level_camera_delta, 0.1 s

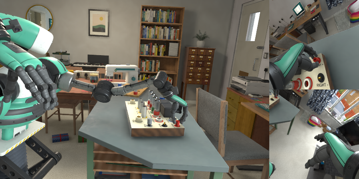R -236 147 441, 1 100 0, 99 -1 -15, 96, tips 15 -12 123, 21 106 124, 4 106 125, -13 107 122, -28 104 102. L 223 359 874, -1 100 -2, -94 -2 -33, 17, tips 15 -29 125, 24 -62 126, 6 -61 126, -10 -40 63, -21 -39 58. Base. Camera 433, 1 24 97, 100 -5 0

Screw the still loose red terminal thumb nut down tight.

R500500500 L499500500501467500492t500496500i500504500m500503500r500499503l500500502 B500500500
